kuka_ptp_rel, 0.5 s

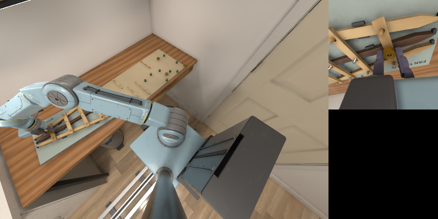R joints -30 66 31 55 -53 78 -129, 562 464 933, 0 0 -100, 27 96 0, 25. Torso joints 580. Base. Camera -17 140 1546, 30 -32 -90, -72 -69 0

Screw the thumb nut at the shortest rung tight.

PTP_REL {A1 -1.67, A2 -0.81, A3 -3.56, A4 0.46, A5 4.06, A6 -1.42, A7 23.36}
GRIP(0.3)
